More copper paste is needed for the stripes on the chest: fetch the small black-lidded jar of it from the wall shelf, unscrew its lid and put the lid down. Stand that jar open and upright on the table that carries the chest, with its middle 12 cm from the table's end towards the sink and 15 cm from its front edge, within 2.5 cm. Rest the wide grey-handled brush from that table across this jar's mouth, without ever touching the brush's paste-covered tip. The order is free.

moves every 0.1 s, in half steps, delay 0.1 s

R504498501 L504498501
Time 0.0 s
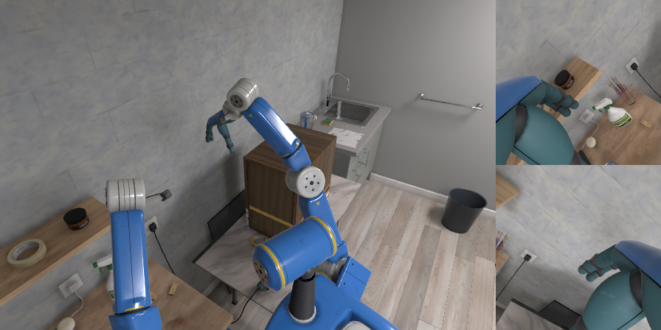C534 R479622471500600500430500571096t515488623i521606624m504606625e546638440 L424642394500600500570500429096t515512623i521394624m504394625e455651319

L502498497
L496498488503494499500
L486498470504486498500
L475500450507478497500
L464504431509468494500e499516454
L455514416513460492500e498522441
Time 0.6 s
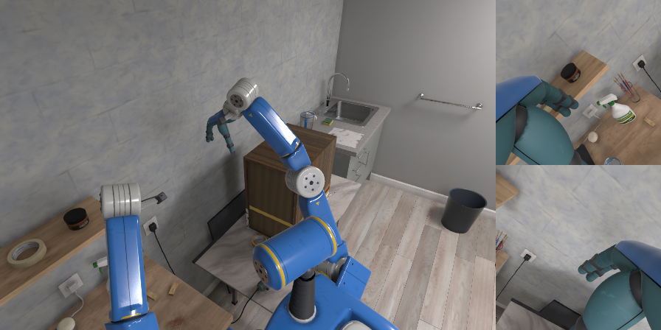C534 R479622471500600500430500571096t515488623i521606624m504606625e546638440 L421642389501600502576501435096t515512623i521394624m504394625e454653315

L446524403515454488500e493532434
L438538397517450485500e484544430
L433556401518450480500e478556431
L432576410518450476500e470566435
L434594426516450472500e463576443
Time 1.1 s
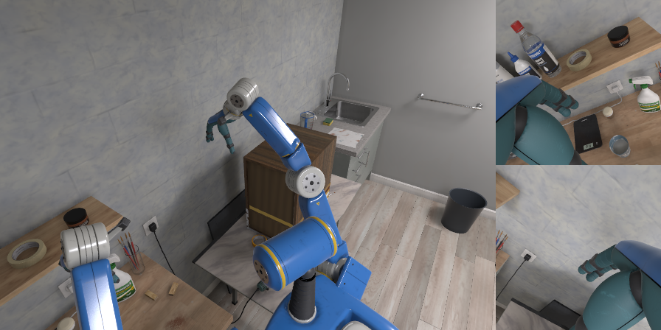C534 R479622471500600500430500571096t515488623i521606624m504606625e546638439 L407651365509598518595497470096t515512623i521394624m504394625e451662297

L439606451514454471500e456582457
L448616478511460472500e449586472
R506498502 L458620509509466472500
L472620536505472474500e441582507
L487614561501476477500e440576523
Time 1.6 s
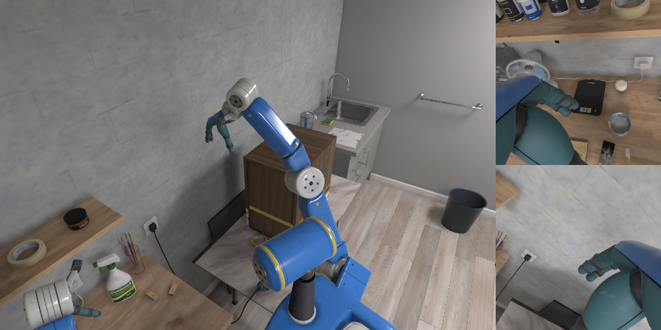C534 R479622470500600500430500571096t515488623i521606624m504606625e546638440 L390682356524589538595471509096t515512623i521394624m504394625e436688288

L503602580499484483500e440568537
L515590591497488486500e442558548
L525574593497492491500e448550554
L535558589496496495500e457536555
L539546580494498498500e464524555
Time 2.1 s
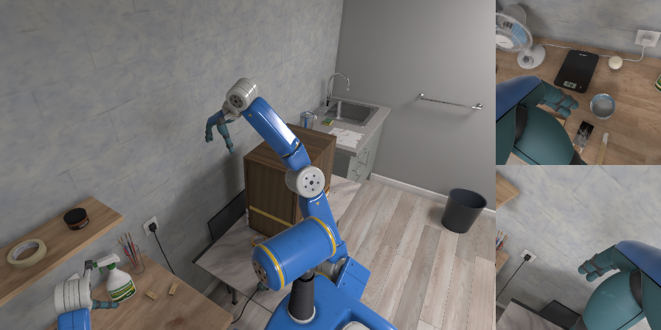C534 R479622471500600500430500571096t515488623i521606624m504606625e546638440 L391705375531586540589459520096t515512623i521394624m504394625e424700297

L536532569e471516552
L532522554496500502500e478512541
L525514535e486508529
L517506518e493506515
L508500505e497502508
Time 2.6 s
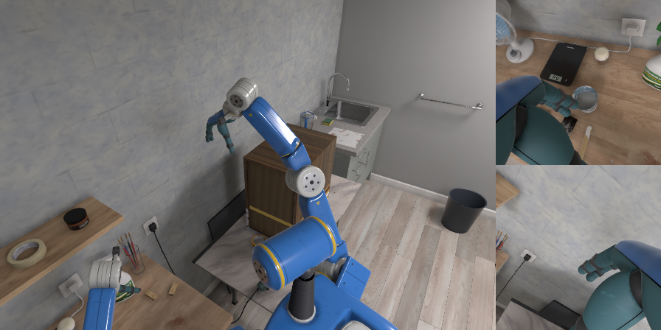C534 R479622471500600500430500571096t515488623i521606624m504606625e546638440 L399714392531588536589460523096t515512623i521394624m504394625e417705310

Le500500500
hold
hold
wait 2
L504496501
L507494500
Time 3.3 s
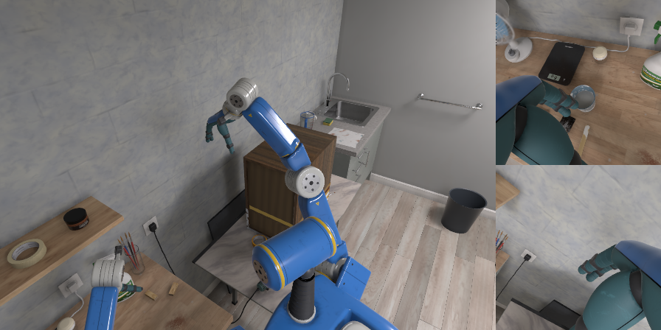C534 R479622471500600500430500571096t515488623i521606624m504606625e546638439 L399714392531588537589460522096t515512623i521394624m504394625e417705309

hold
hold
L504496501
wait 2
L497484505504498505500e503486499
L488470511511496509500e506478494
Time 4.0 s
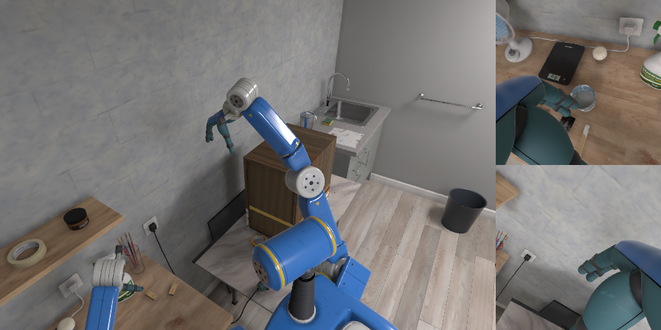C534 R479622471500600500430500571096t515488623i521606624m504606625e546638440 L400714392530588537589460522096t515512623i521394624m504394625e417704310

L480454520517494514500e509468494
L474446526522492517500e506476499
L469436530525488521500e500484507
L464432534528488523500
L463430535528488523500
